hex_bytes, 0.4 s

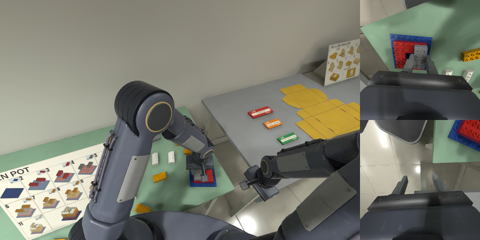R 294 669 210, 0 100 0, -41 0 91, 66. L 80 696 303, 0 100 0, -100 0 0, 30. Base. Camera 759, 0 74 67, 100 0 0

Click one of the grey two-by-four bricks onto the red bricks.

8008008008008008006587F981E8277FE8027E4FE6800800800
